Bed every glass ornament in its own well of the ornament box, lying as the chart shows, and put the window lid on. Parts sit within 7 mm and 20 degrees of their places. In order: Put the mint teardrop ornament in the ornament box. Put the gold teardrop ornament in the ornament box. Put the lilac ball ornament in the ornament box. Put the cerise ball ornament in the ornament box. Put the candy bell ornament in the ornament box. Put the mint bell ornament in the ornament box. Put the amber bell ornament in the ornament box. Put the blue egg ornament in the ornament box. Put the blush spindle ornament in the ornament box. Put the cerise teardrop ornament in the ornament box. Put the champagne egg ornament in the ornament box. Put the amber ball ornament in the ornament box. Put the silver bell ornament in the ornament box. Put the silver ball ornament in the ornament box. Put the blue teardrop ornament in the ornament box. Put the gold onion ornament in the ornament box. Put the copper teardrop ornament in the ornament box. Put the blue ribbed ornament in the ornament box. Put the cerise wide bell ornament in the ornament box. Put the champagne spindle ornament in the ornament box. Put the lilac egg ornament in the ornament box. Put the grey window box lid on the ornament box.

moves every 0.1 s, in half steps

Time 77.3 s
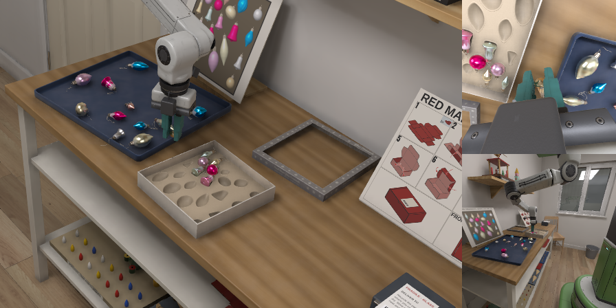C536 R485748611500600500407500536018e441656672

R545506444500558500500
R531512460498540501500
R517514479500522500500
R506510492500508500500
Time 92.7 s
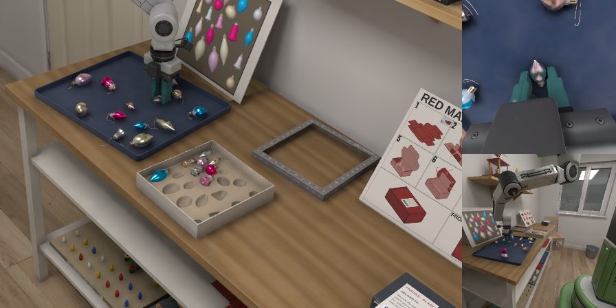C536 R472764681500600500419500559023e409653683

hold
R500498500500500500497
hold
hold
hold
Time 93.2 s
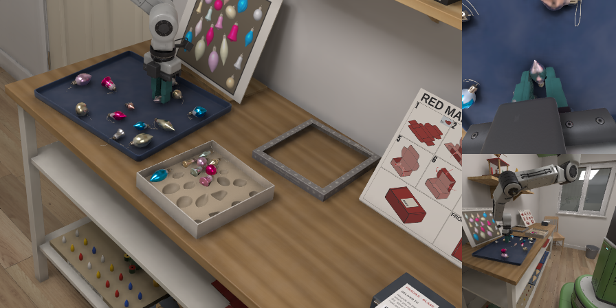C536 R472764681500600500419500559022e409653683

R500468500
R501438496e494450514
R503424482
R508434460500502500500
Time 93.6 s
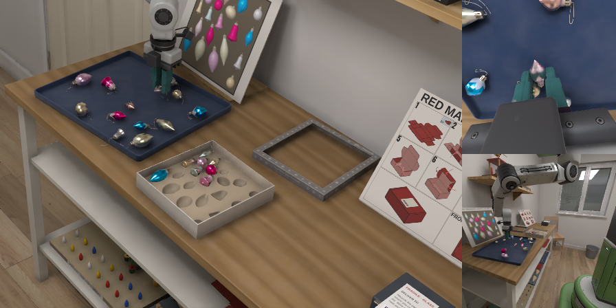C536 R473754679500600500419500559022e408644685

R518452424500506500500
R526474391500508500500
R533490371500508500500e566498492
R530496369500508500500e575504487
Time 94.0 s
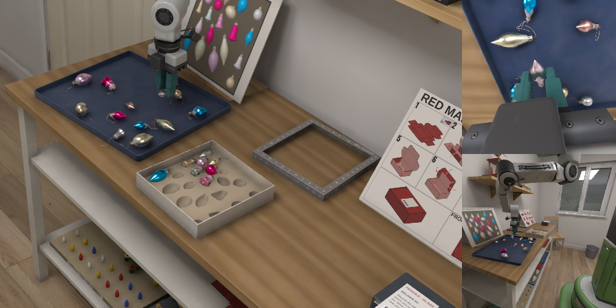C536 R477747659500600500422500563022e415640685

R530498369500508500500e581516479
R530500369498508501500e584526473
R532500369498508501500e592528464
R530500369500508500500
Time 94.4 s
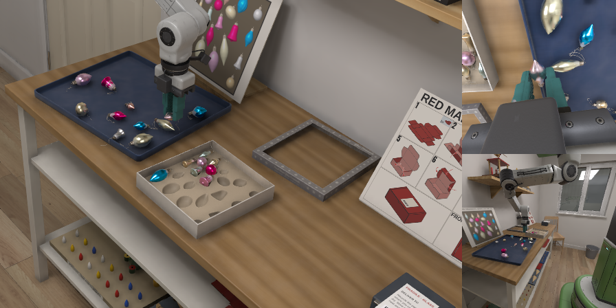C536 R484747631500600500426500567022e433644679

R530500369500508500500
R531500371500508500500
R527504387500508500500
R521508405500506500500
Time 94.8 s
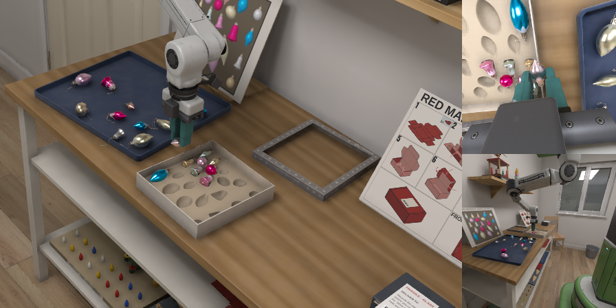C536 R490748605500600500430500571022e451652668

R515512436500504500500
R509514464
R503510489
R499504496
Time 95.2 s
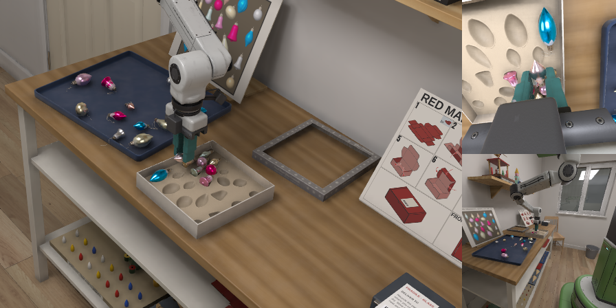C536 R492750596500600500431500573022e457656662

hold
hold
hold
hold
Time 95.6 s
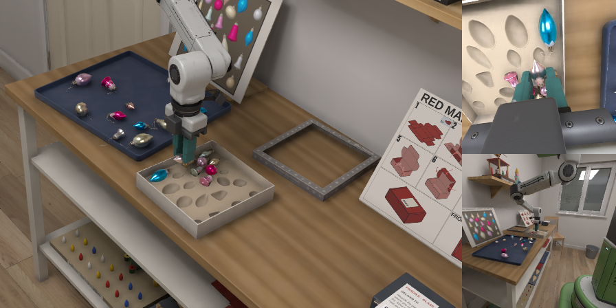C536 R492750595500600500431500573022e457656662

hold
hold
R499512498
R497528497e502512493
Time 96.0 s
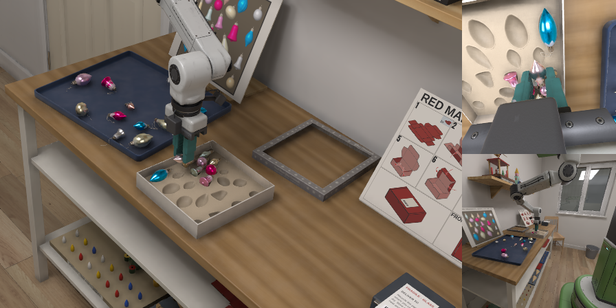C536 R492751595500600500431500572022e457657661

R495544497500498500500e501520489
R498548501
R500540500
R500524500500500500503
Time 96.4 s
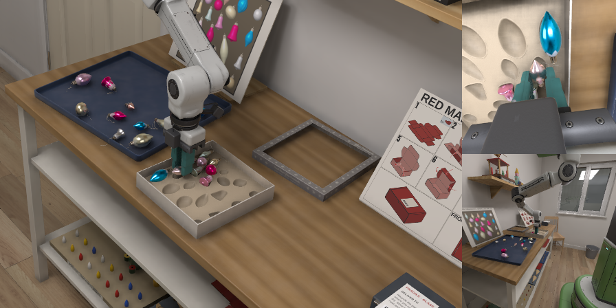C536 R491760595500600500430500572022e457661659

R500510500
hold
R500500500
hold
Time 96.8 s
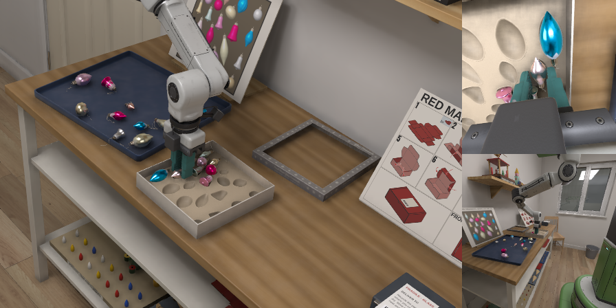C536 R491762595500600500430500572025e457662659

hold
hold
hold
R500462500
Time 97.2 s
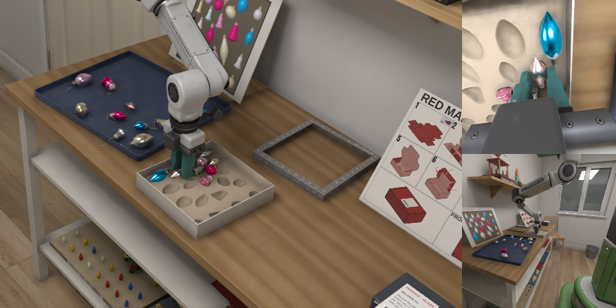C536 R491762595500600500430500572025e457662659

R499428502500498500500
R488424516500484500500
R472444533500466500507
R457468555500446500500
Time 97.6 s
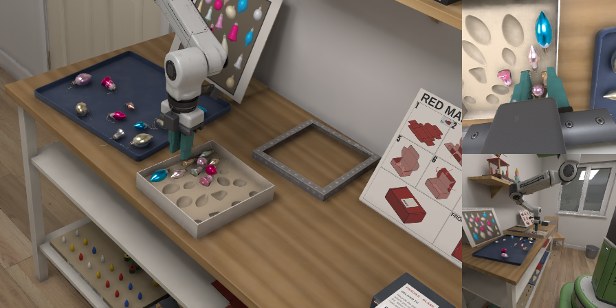C536 R488748599500600500422500563025e453655665

R445484571500432500500e410496556
R437494580500424500500e395500554
R438498582500422500500e387504548
R437500580500420500500e382506539
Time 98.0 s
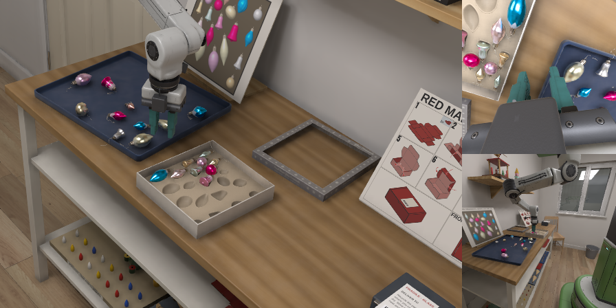C536 R476746615501600500401501515032e432655677

R437500580501420502500
R437500580501422502500
R439502579500422500500
R439500579500422500500
